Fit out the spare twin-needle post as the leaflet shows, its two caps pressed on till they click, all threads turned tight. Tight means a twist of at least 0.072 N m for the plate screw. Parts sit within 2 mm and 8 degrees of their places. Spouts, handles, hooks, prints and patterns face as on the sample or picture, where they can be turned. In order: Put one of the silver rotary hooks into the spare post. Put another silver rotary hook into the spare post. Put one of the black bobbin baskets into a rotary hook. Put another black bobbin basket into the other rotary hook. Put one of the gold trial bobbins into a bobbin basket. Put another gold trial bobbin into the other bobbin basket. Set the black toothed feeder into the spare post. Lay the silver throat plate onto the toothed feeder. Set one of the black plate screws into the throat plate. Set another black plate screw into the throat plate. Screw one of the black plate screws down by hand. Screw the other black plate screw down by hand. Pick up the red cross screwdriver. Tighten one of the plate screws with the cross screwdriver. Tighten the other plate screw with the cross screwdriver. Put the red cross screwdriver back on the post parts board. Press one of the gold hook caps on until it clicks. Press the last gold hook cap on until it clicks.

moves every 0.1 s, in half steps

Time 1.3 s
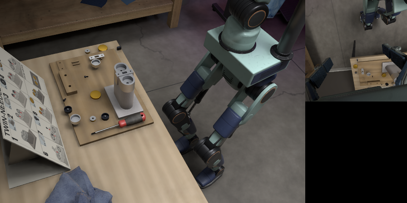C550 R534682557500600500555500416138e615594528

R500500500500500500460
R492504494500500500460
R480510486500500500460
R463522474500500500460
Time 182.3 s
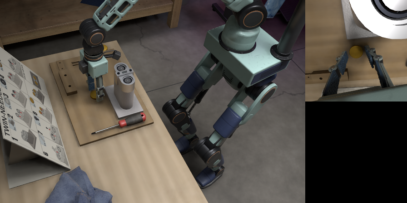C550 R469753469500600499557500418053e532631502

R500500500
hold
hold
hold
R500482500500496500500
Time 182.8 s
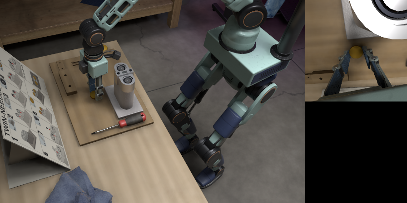C550 R469753469500600499557500418039e532631502

R500460500500488500500
R502428500500470500500
R506406499500454500500
R512390497500438500500
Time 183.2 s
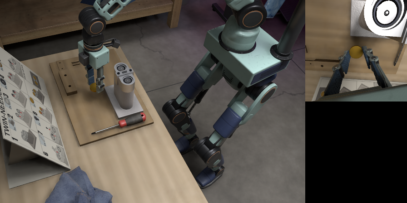C550 R470739469500600499573500431039e536624506

R519388493500426500500
R530392489500420500500
R544402485500422500500
R567420478500420500500
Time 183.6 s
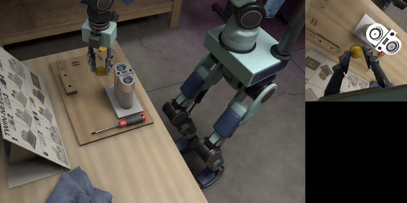C550 R476716466499600499598501481039e546614511

R584440472500422500500
R591478468501430498500
R587508469501442498500
R560526477500462498500e516490506
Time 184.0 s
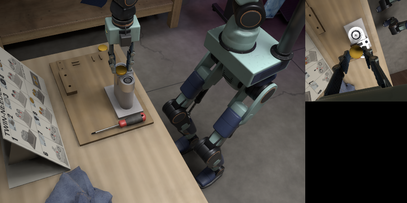C550 R493709461500600500596500528039e557606512

R534526488500480498500e501500506
R516518496500490498500
hold
hold
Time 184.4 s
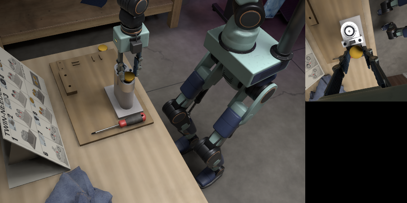C550 R500713458500600500591500542039e557606513

hold
R495506497500502500500
R493512496
hold
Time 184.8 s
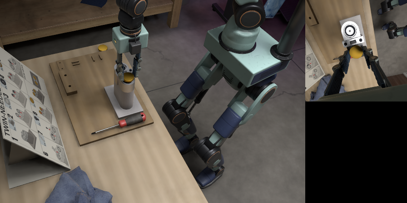C550 R499714458500600500591500542039e556607513

hold
hold
hold
hold
R502502500
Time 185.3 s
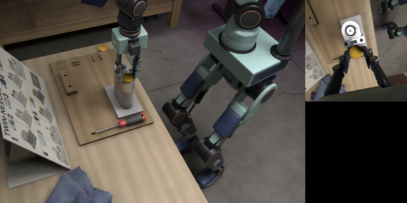C550 R499715458500600500591500542039e556607512

hold
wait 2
R500500502
R500504502
R500506500
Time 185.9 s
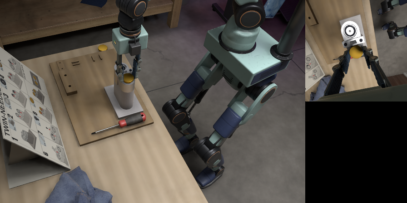C550 R499715458500600500591500542039e556607513

R500508500
hold
R500504500
hold
hold
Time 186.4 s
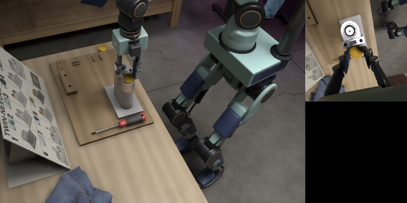C550 R499716458500600500591500542039e555607512

R500504500500500500508
hold
hold
hold
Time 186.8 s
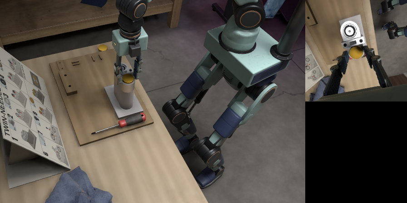C550 R499717458500600500591500542047e555607512

R498494500
R498484500
R500482500
R500490500
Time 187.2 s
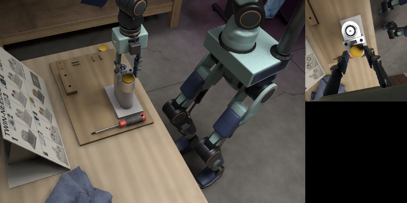C550 R499714458500600500591500542047e556607513

hold
R500500500
R500500500500500500469
hold
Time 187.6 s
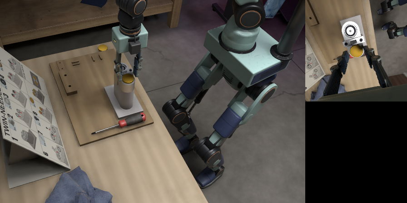C550 R499714458500600500591500542047e556607513

hold
hold
hold
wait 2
R500502500
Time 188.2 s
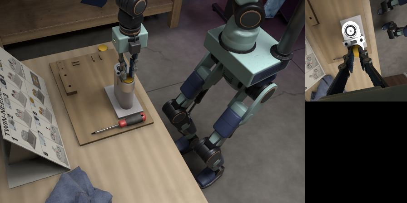C550 R499714458500600500591500542016e556607513

R500506500
R500510500
R502508500
R502504500
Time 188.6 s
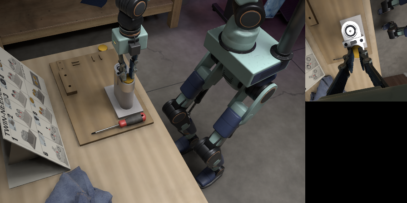C550 R499715458500600500591500542016e556607512

hold
hold
R500508500
R500514500
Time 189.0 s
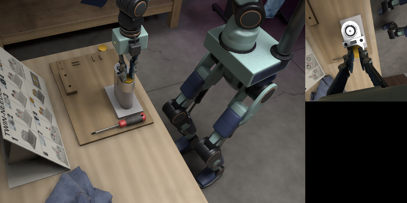C550 R499715458499600500591501542016e556607512

R500518500
R500524500
R500526500
R500530500
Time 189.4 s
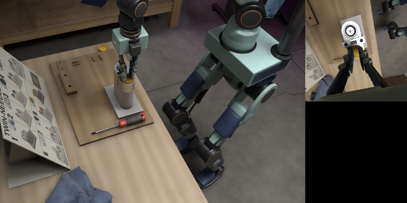C550 R499715458499600500591501542016e555607512

hold
hold
R500514500
R500496502
R498476511
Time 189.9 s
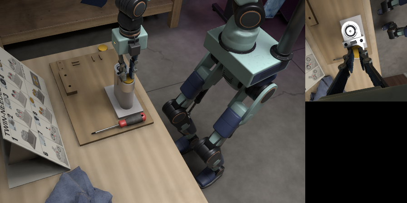C550 R499715458500600500591500542016e556607512

R492458525500500500537
R479472557
R466500589
R460526606
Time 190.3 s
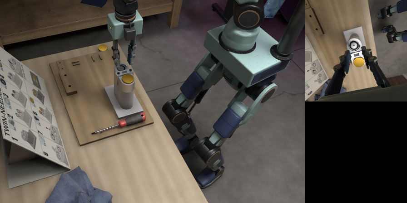C550 R493711472500600500591500542042e559605517

R460540608
R461548604e478516546
R461552604
R461556602
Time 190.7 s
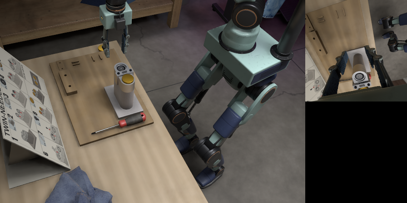C550 R485722496501600500591499542053e555608527

R462558600
R462560600
R464562599
R464566599
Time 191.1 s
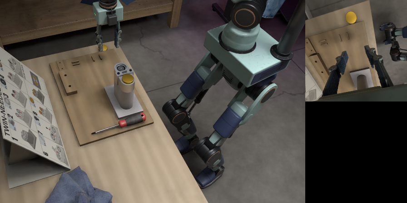C550 R477735517501600500591499542053e548615536

R465564595
R467560586499502502500
R473556575
R482544554
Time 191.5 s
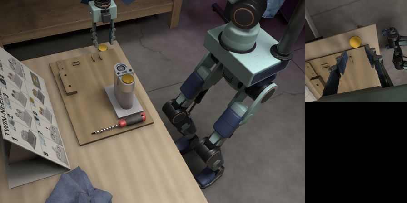C550 R471748535501600499591500541053e541625546

R489530531
R493514514
hold
hold
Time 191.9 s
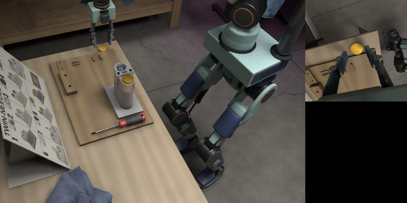C550 R470751538500600499591500541053e539628548

hold
hold
R502512501
R503524503502500500500
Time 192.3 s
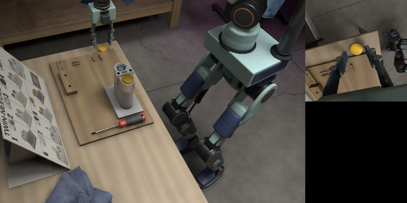C550 R470752538500600500591500541053e539629548

R503526503
R500520500
R500514502
R500510502
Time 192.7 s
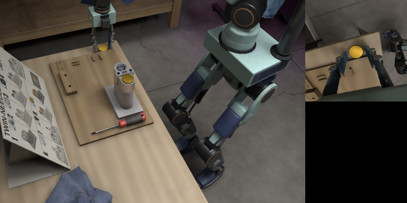C550 R470756538500600500591500541053e537631547

R500506500
hold
hold
R500500500500498500484
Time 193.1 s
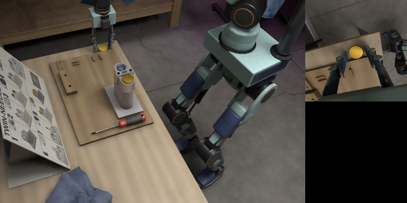C550 R470757538500600500591500541053e537631547

hold
hold
hold
hold
hold
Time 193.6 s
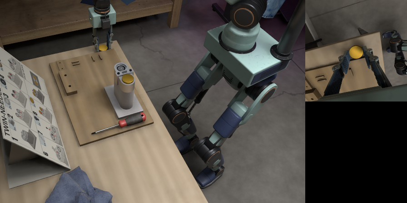C550 R470757538500600500591500542040e537631548

R500484500
R501466496
R506444482
R512430464
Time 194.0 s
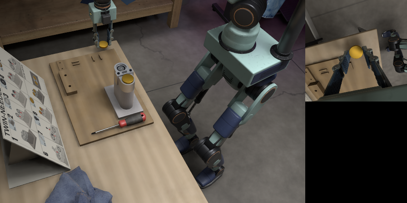C550 R471748536500600500591500542040e540627546

R519422442
R525420426
R529428417e535456465
R530434410
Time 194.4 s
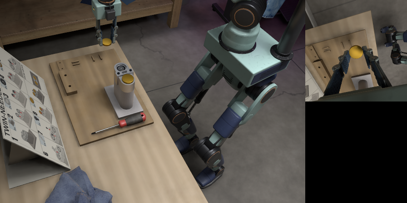C550 R476732519500600500591500542040e548616539

R531438408
R531442406
R532448404
R534450403
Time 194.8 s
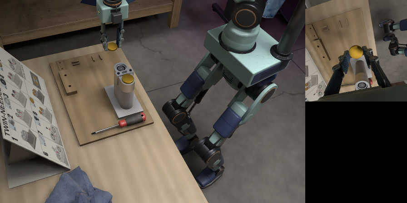C550 R483719499500600500591500542040e554609530

R535454399
R534460401
R529472409
R528482421
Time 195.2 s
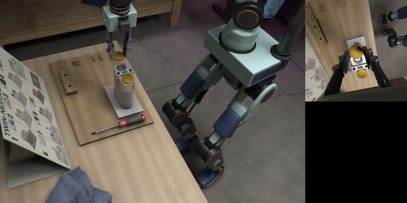C550 R490712478500600500591500542040e558606521

R519498444
R510510467
R503512485
R501504496
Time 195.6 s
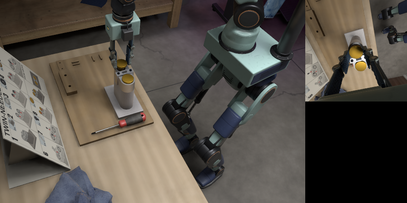C550 R492713471500600500591500542040e557606518

hold
hold
R500510502
R500518502
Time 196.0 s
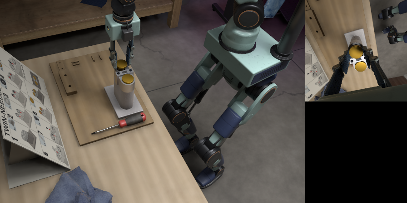C550 R493714472500600500591500542040e557606518

hold
R500504500
hold
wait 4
R500500498
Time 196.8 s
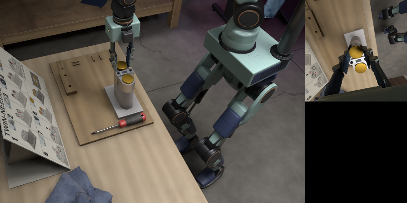C550 R493715472500600500591500542040e556606518

hold
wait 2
R498502500
R498504500
R500508500
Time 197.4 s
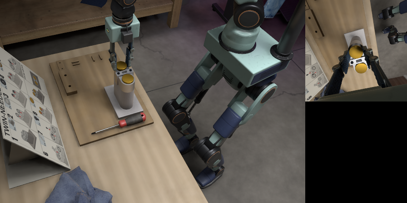C550 R492716472500600500591500542040e556607518

R502508500
R500506500
hold
hold
R500504500500500498507
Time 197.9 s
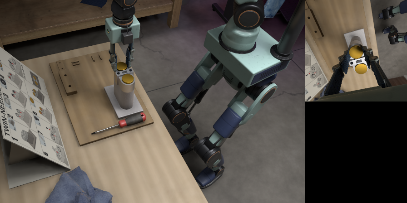C550 R492717472500600500591500542040e556607518

hold
hold
hold
R500496500
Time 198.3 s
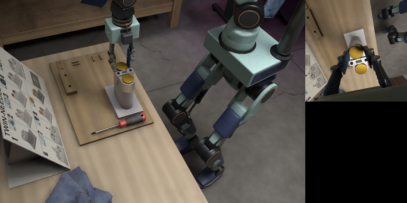C550 R493717472501600500591500542046e555607518

R500484502
R500480502
R500488502
hold
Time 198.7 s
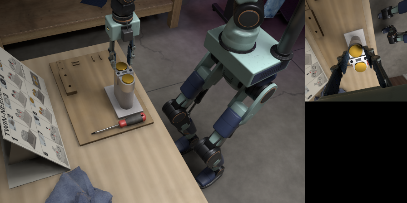C550 R493714472500600500591500542047e557606518

hold
R500500500500500500469
hold
hold
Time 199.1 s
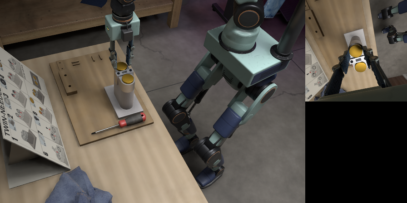C550 R493714472501600500591500542040e557606518

hold
hold
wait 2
R500502500
R500506500
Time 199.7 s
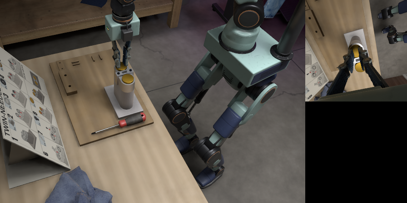C550 R493714472501600500591500542016e557606518

R500508500
R500508500
R500506500
hold
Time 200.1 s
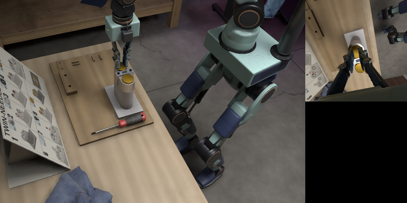C550 R492715472500600500591500542016e556607518

hold
R500510500
R500514500
R500520500
R500526500
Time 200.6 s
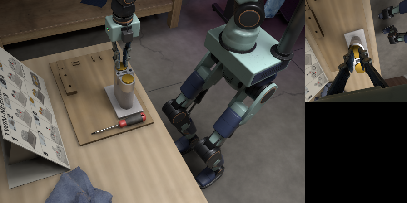C550 R492715472500600500591500542016e556607518

R500530500
R500532500
hold
hold
R500516500e493506506
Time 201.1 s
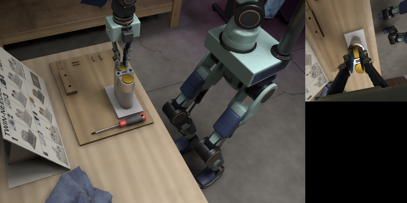C550 R493715472500600500591500542016e556607518

R500498500500500498540e500500508
R500474500500500500540
R502446500500500500540
R514424505500500500535
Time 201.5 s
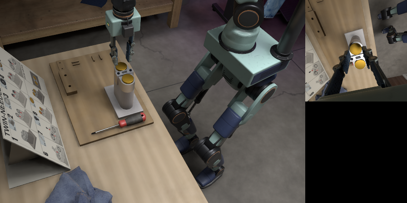C550 R493710472500600500591500542037e558605518

R528416512
R541418517
R547430517
R538450513
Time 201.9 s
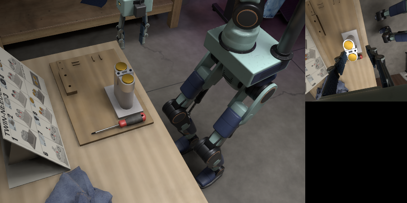C550 R502691475499600500591501542060e573598518

R525468510
R512486505
R504496501
hold
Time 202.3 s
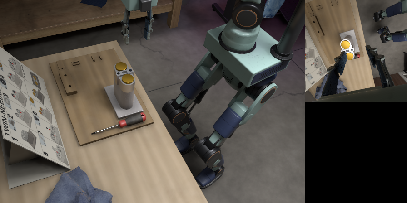C550 R504688476500600500591500542060e579597518

hold
hold
hold
hold
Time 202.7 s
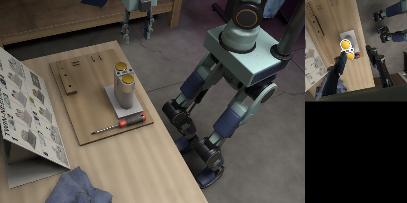C550 R504688476500600500591500542060e578597518

hold
hold
hold
hold
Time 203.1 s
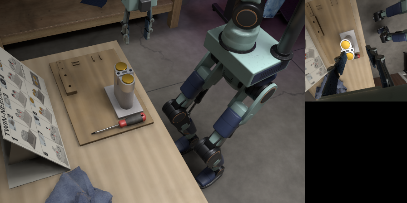C550 R504688476500600500591500542060e578597518

done
